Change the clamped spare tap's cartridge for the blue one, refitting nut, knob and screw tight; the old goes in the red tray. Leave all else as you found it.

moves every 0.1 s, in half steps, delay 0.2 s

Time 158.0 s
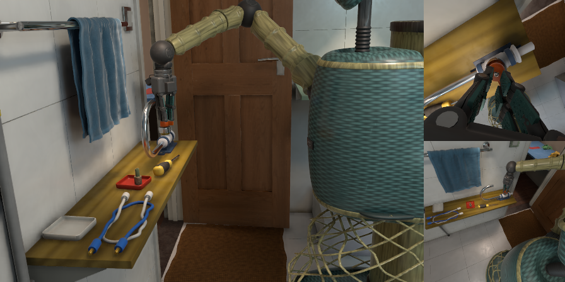C516 R457579631500600500564500577016e542492713

R504500505502446499500
R501500502500474500500
R500500500500492500484
hold
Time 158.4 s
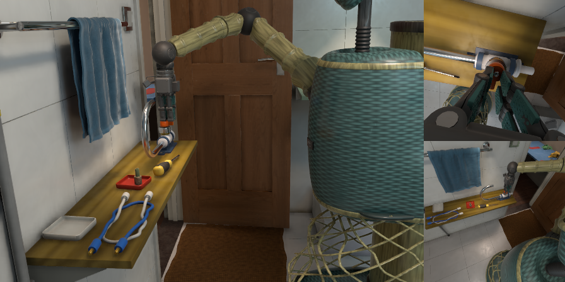C516 R458579632500600500518500598016e541497717

hold
hold
hold
hold
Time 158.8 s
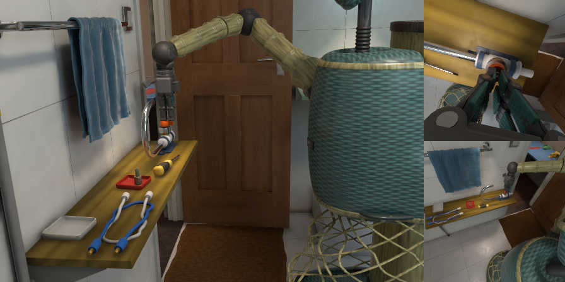C516 R458579632500600500514500599008e541497717

R500498500500508500500
R499498496500530500500
R498498492500554500500
R495498491500580500500e500472479
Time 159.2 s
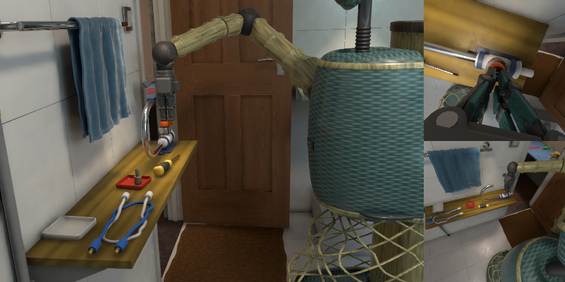C516 R458579632500600500516500599008e541497717

R493498490500600500500e500466473
R491500490498606501500
R490500493500608500500
R488500495500610500500e502452458
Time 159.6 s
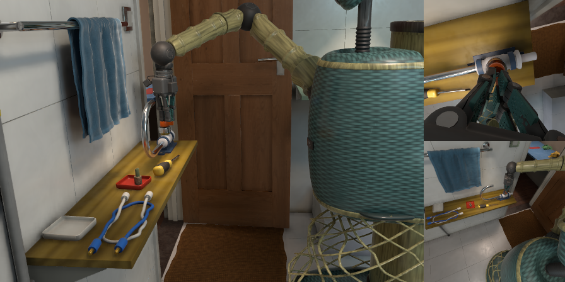C516 R457579630500600500567500574008e541491712

R487500498500612500500e504452455
R485500500500612500500e504450449
R487500504500612500500e505450446
R487500506502612499500e508448441
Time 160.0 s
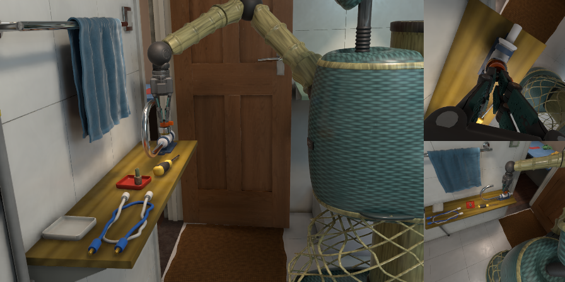C516 R454579629501600499599499489008e542478700

R490500509502612499500e509448437
R491500511502612499500e510448433
R493500512502612499500e508448427
R498500513502612499500e511448424
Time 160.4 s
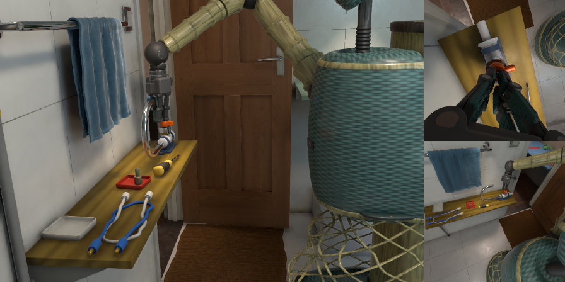C516 R452579630500600499565499424008e543470690

R500500515502612499500e512450418
R504500513502610499500e510454412
R506500513502610499500e511456407
R510500512501612498500e509460402
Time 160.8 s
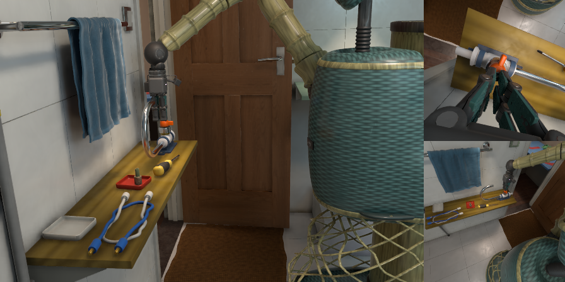C516 R451579633500600499483499401008e546459674

R511500509501612498500e508466398
R512500507502612499500e507470394
R514498504502610499500e506476390
R515498500501612498500e502482385
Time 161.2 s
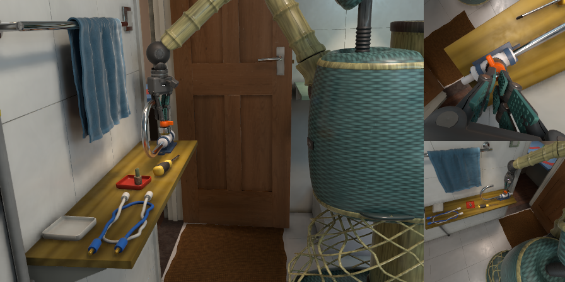C516 R453580636500600499409499458008e549449649

R514498498501612498500e500488384
R513498494501612498500e499496382
R512498492501612498500e497504380
R509498489501612498500e495510381
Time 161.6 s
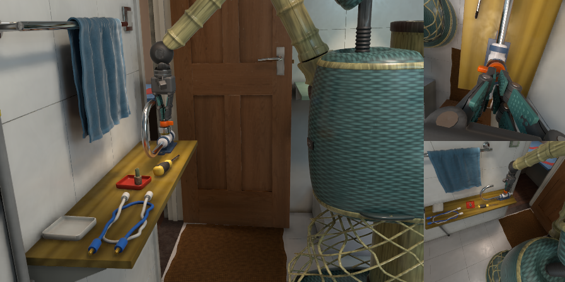C516 R455580636499600499405500531008e549446631

R507496488501608498500e491516384
R505496490500588500500
R502496493500562500500
R501496496500534500500
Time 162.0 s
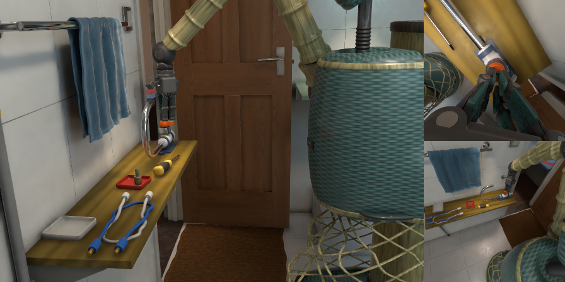C516 R458580633500600500461500592008e549448606

hold
hold
R500496500500500500516
hold
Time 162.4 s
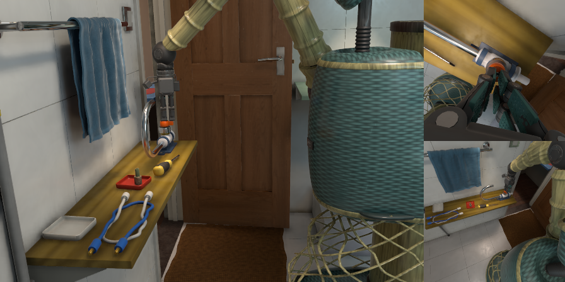C516 R458580632500600500489500599008e548450597

hold
hold
hold
R501494498502496499500
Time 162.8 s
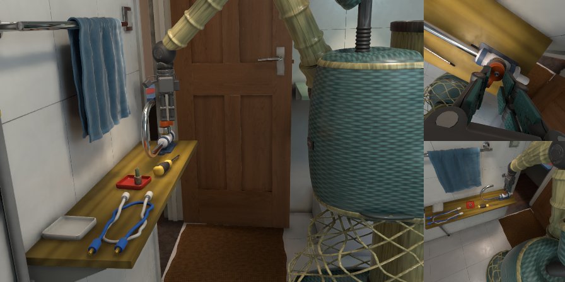C516 R458580632500600500489500599024e548450597

R503486495502488499500
R509480487500466500500
R515478481500440500500
R519480474500416500500e538470566
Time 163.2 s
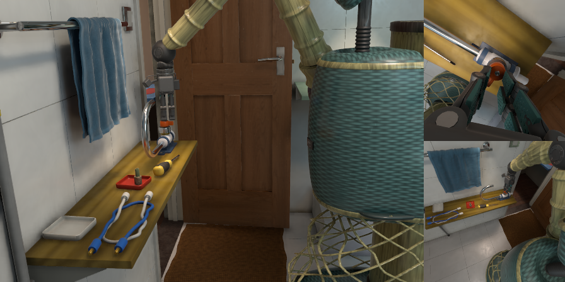C516 R458578632500600501485500599024e549449597

R519486465500402500521e537472583
R519490465499396498500e531478587
R519492463499394498500e523484587
R518492461500394500500e520488590
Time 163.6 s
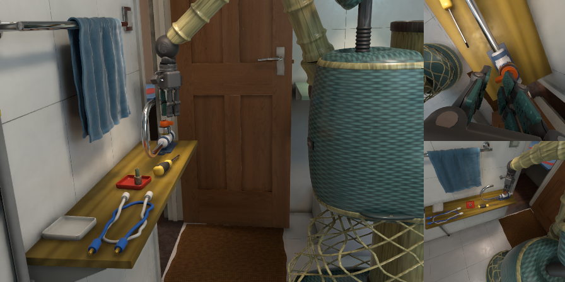C516 R462574625500600500425500566038e558442614

R518494461500394500500e513494590
R517494460499394498500e505500588
R515496458499394498500e498508588
R514498456500394500500e492514588
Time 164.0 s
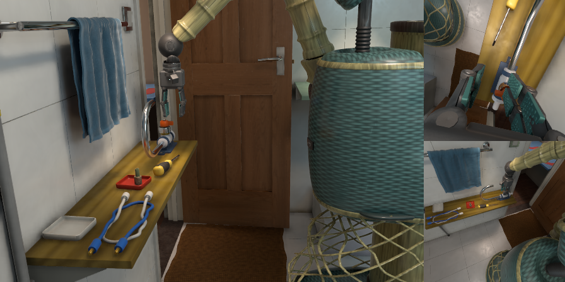C516 R467572617500600501401500490045e561441633

R516500454500394500500e485518584
R513502452499396498500e473524579
R510504449500396494500e460534572
R510506447501396487500
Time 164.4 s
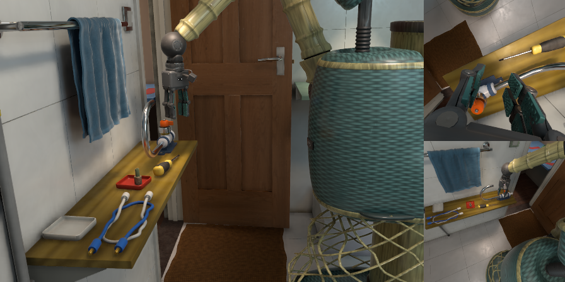C516 R470572609500600501432500427045e560443647

R509510445503396480500
R505514444511400474500
R502516441520404467500e403542453
R498522434531408464500e401540408
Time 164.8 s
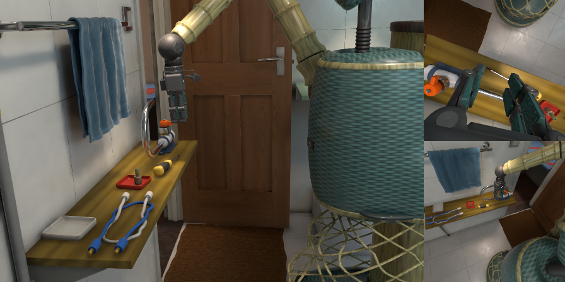C516 R472573596509599506515504401045e544453657

R493530431540414466500e406540371
R488534431548426472500e414546354
R484538430552438477500e430548339
R476544432551452483500e450552327
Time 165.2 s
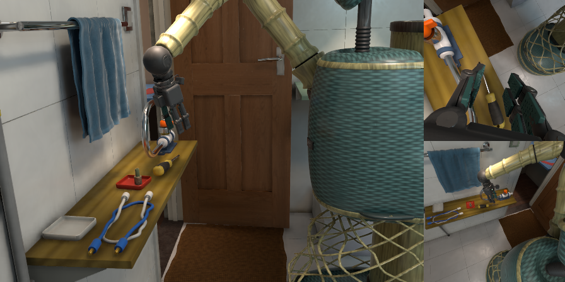C516 R472578584520591536571512431045e528460640

R473546435551466487500e463560328
R476538445541478492500e473558358
R481528464529488498500e484546403
R489516484515496502500
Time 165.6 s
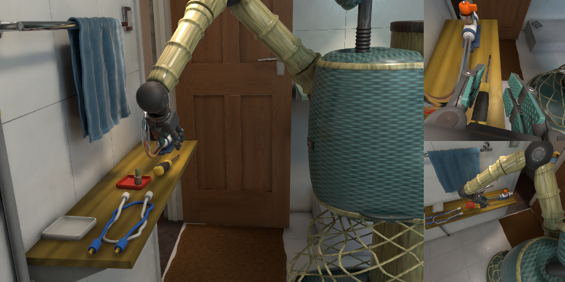C516 R466588567510564576594518472045e514476598

hold
R500500500
R500500500500500500500
R500500500
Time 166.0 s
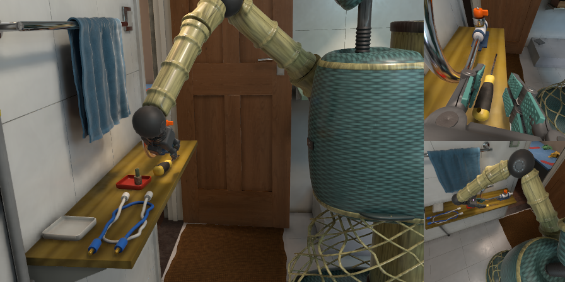C516 R464591563508556582595521477045e513479591

R499504502
R497512503
R491524505
R488536510
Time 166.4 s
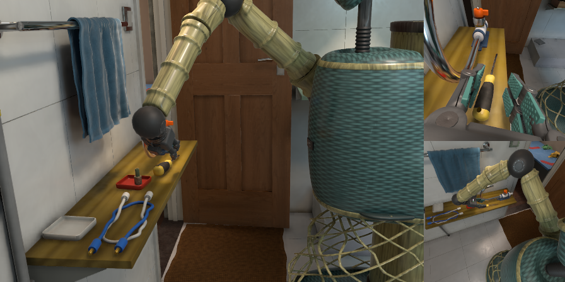C516 R464591563508556582595521477045e512479591

R489538513
R494534514
R496524509e487514504
R497516505e489510505
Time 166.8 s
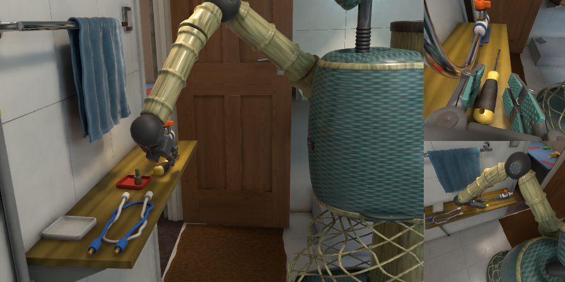C516 R462599566508556582595521477045e509484590

R499508502
hold
R500500500500500500460
R500500500500500500460
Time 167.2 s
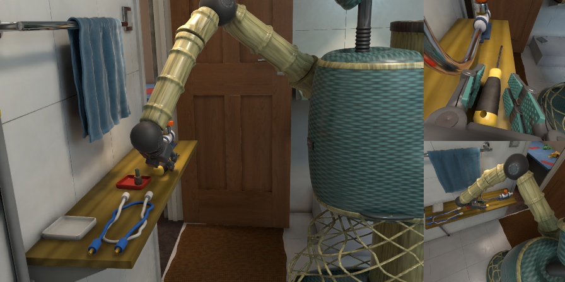C516 R461602567508556582595521477045e507485590

R500500500500500500460
R500498500500500500465
hold
hold
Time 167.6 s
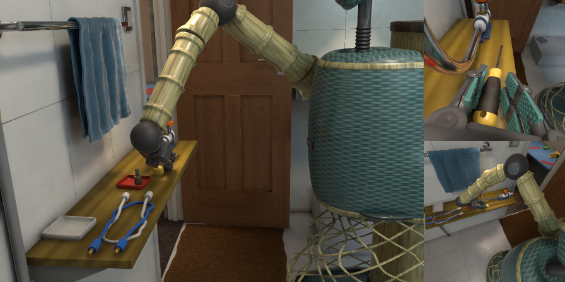C516 R461603567508556582595521477034e507485590

R502498499
R504490499
R507480502498500501500
R514464513492500502500
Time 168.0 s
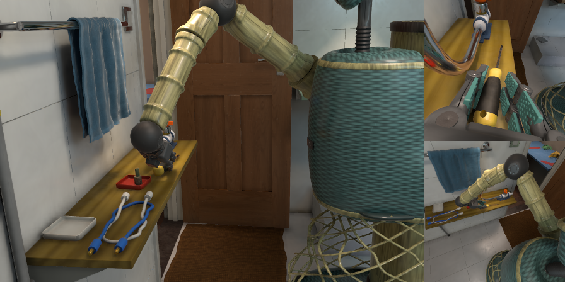C516 R461602567508556582595521477034e508485591

R524450526485502504500
R532442545473506508500e537428608
R536442560463508511500e544426645
R533444570458508512500
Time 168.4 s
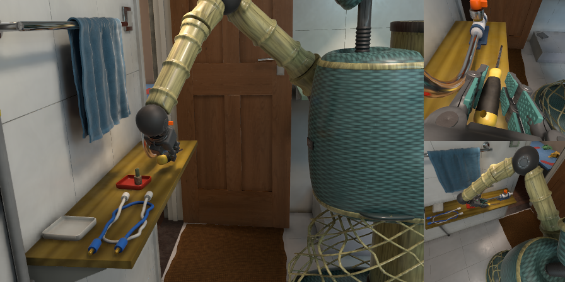C516 R466592573507566575594521473034e514473604

R529442571458508512500
R524442568458508512500e577450659
R518446570460508512500e584462655
R512446571460508514500e583480659
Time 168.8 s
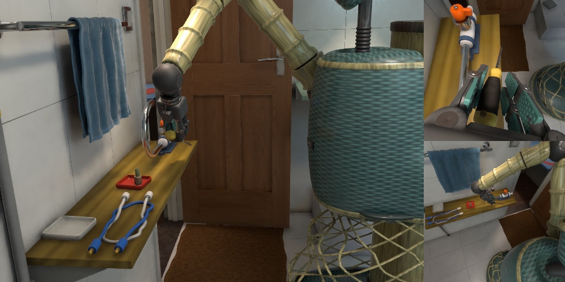C516 R472579588502587549590520461034e529459640

R508444571461508516500e585498665
R504444572461508516500e585516663
R500444571463508515500e583534659
R493444571463508517500
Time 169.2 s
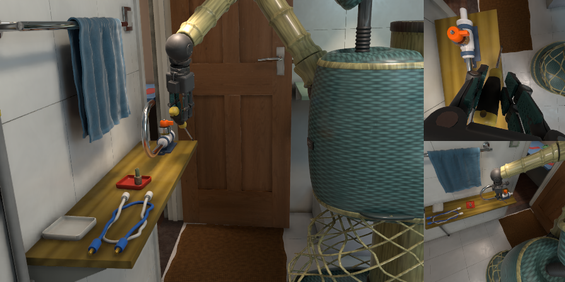C516 R474567604494598520585516450034e548458676

R488444572461508517500
R485442571461508517500
R480442575462508519500e574592633
R474442574462508521500
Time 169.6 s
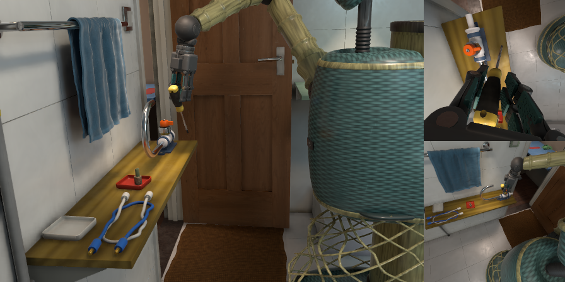C516 R472556619483598494580511441034e562467701

R469446572464506521500
R472452560470506517500e539594578
R478466540481506512500e515582558
R484480523488504508500e501564539
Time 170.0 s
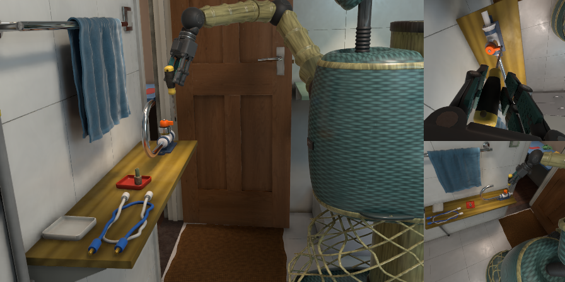C516 R465542637466588466575504434034e579494732

R490492509
hold
hold
hold
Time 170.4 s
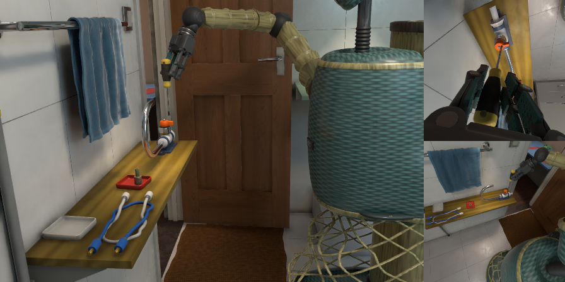C516 R463540640462585462574503433034e579502737

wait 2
R502498499
R501498498
R501500498
hold
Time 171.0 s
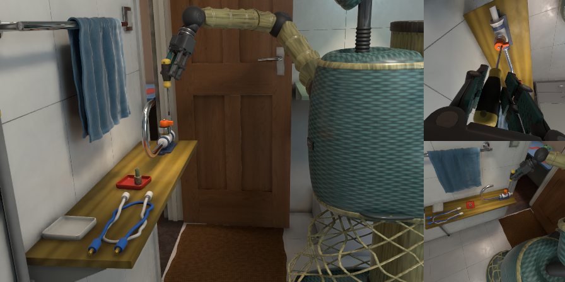C516 R463540640462585462574503433034e579502737

hold
R496500495e492506502
R489504491e482510501
R482508489500502500500e475512499
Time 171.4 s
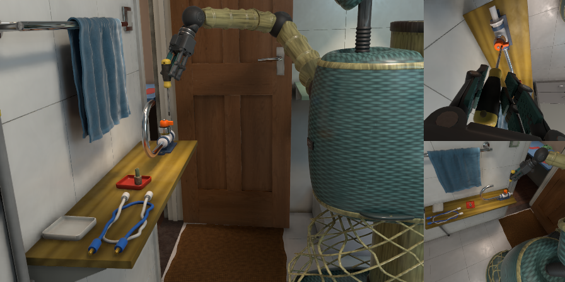C516 R463540640462585462574503433034e578502737

R480510487500504500500e471514500
R485510490e476516503
R492512494e485518504
R497512497e492520507
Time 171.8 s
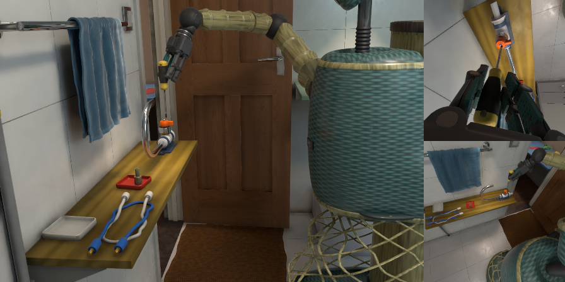C516 R459542637462585463573503432034e572505737

R499512498e492522509
R501510498e492520509
R499512498e492518507
Re495512504
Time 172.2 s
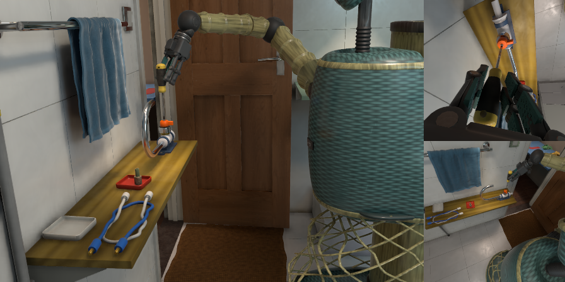C516 R459544637461585463573504432034e571508738

hold
hold
R499512498499500498500
R499512498499502498500
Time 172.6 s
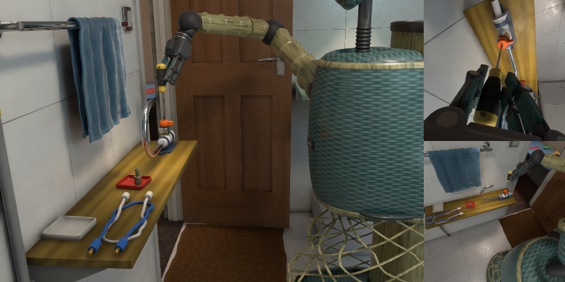C516 R459544637461584463573504432034e570510738

R499512496499508498500e496504501
R501512496499514498500e494506500
R502510493499526498500e490510501
R502510493499538498500e485510500
